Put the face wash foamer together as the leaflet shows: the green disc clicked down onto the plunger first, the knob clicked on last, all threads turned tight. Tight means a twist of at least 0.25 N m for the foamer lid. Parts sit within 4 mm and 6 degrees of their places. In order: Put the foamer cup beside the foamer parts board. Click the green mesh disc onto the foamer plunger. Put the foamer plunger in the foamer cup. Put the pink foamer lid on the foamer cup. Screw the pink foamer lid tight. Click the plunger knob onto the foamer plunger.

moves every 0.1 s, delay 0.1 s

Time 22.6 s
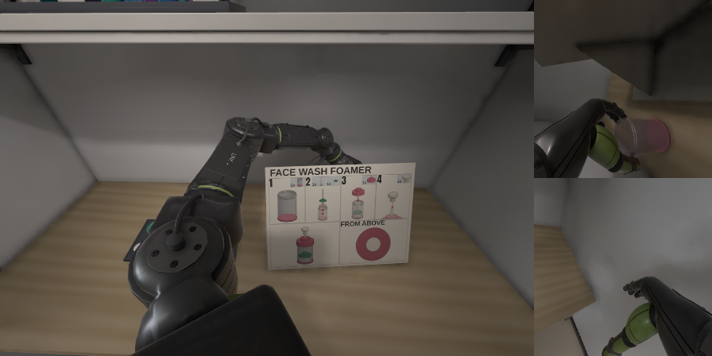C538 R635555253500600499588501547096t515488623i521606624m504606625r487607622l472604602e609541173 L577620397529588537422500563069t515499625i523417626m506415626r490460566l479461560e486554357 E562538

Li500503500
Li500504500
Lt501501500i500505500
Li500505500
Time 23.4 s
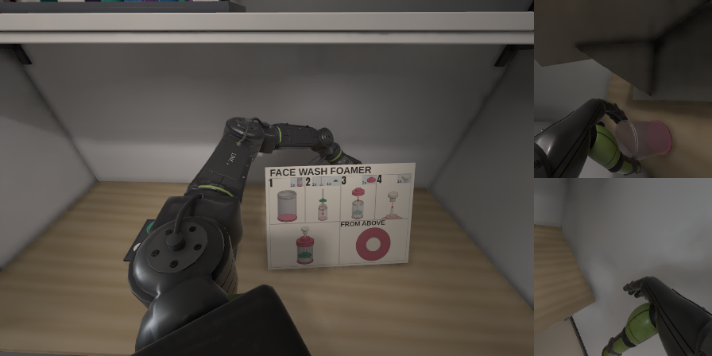C538 R635555253500600499588501547096t515488623i521606624m504606625r487607622l472604602e609541173 L577620397529588537422500563065t515500625i524421626m506418625r490460565l479461559e486554357 E562538

L499496498t501481500i499513498r500500497
L497488498t501480500i499515498m500508499r500500497l501499497
L493480499
L481481499m500507499r500500497l500500498
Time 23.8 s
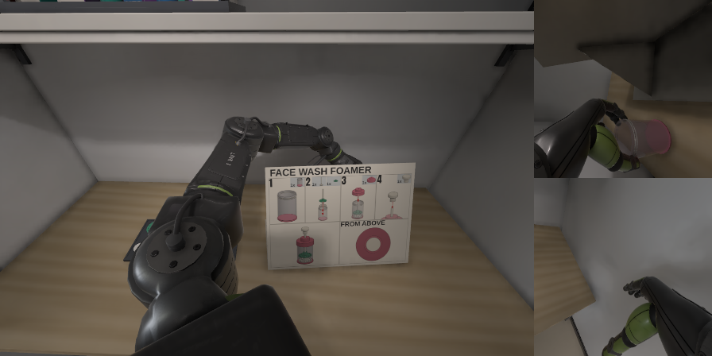C538 R635555253500600499588501547096t515488623i521606624m504606625r487607622l472604602e608541173 L576617397529588537422500563061t515497625i524421625m506421625r490460561l479460555e483553357 E562538

L467486500r500500497l500500498
L459489501
L457490501e464497496
L456491500500499500500t502480500r500499498l500499498e463498494
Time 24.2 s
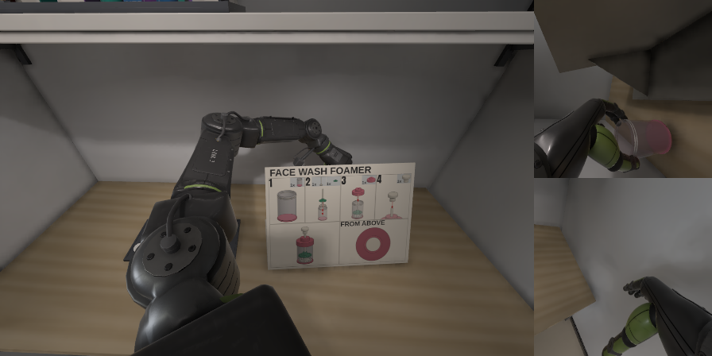C538 R635555253500600499588501547096t515488623i521606624m504606625r487607622l472604602e609541173 L562612398529588537422500563061t514497625i524422625m506421625r490460558l479460553e468551357 E562538

L454493500499498500500
L452495499499497500500
L451495499500496500500r499498499l500499499
L449496499500494500500
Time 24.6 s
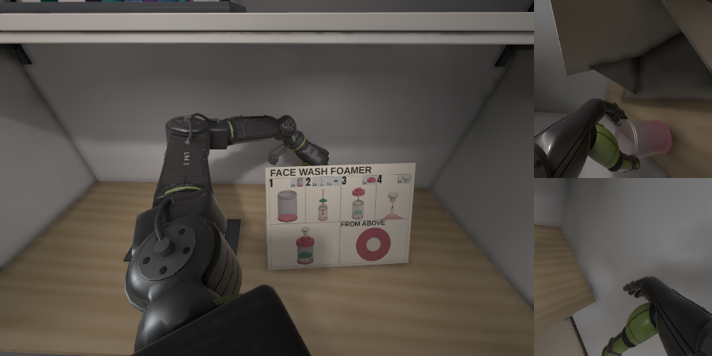C538 R636555253500600499588501547096t515488623i521606624m504606625r487607622l472604602e609541173 L542610398528588538420500560061t515497625i524421625m506421625r491459557l478459551e449553352 E562538

L448498499500493501500
L448499499500493501500e464513478
L448499498499493500500
L448499497499493500500
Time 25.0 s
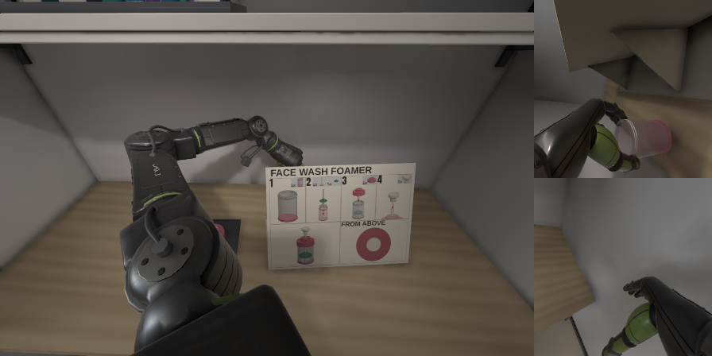C538 R636555253500600499588501547096t515488623i521606624m504606625r487607622l472604602e609541173 L519609399524588540414500551061t515497625i524421625m506421625r490458556l478458551e432559342 E562538

L448501495500492500500
L449503492500491500500
L450504490500490501500
L450505487500490501500
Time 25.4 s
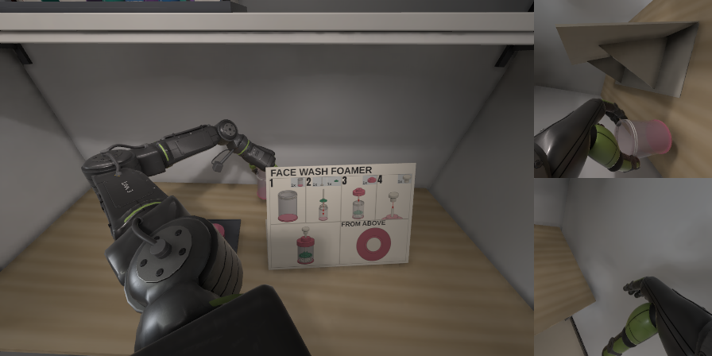C538 R636555253500600499588501547096t515488623i521606624m504606625r487607622l472604602e609541173 L496610397519588543408500540061t515497625i524421625m506421625r490458556l478458551e419562328 E562538

L451507485500489500500e475510462
L454508483500489500500e478509462
L458509482500489500500
L466507485500491500500
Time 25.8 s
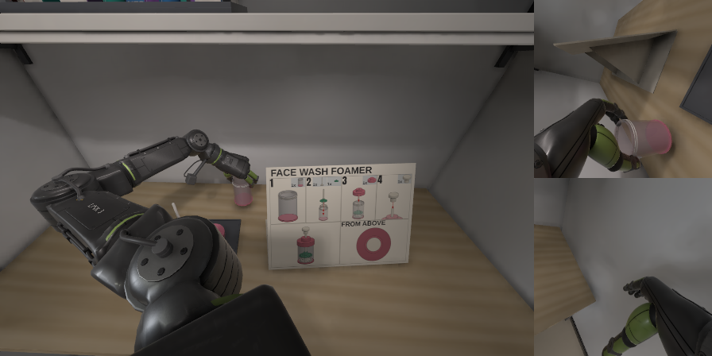C538 R636555254500600499588501547096t515488623i521606624m504606625r487607622l472604602e609541174 L475614391511588546403500525061t515497625i524421625m506421625r490458556l478458551e409565312 E562538

L474505489500493500500t503480500i498514498r500499500
L483503493500496501500
L490502495499498501500
L494501496499498500500
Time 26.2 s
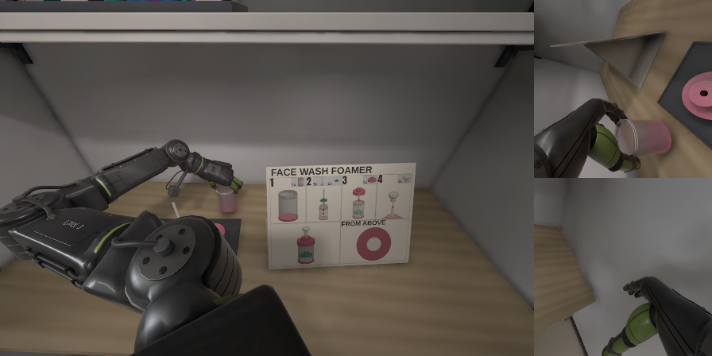C538 R636555254500600499588501547096t515488623i521606624m504606625r487607622l472604602e610541174 L465617387507588547401499516061t516497625i524421625m506421625r490457556l478458551e406566305 E562538

L497500497
L499499498
Lt500480500
hold
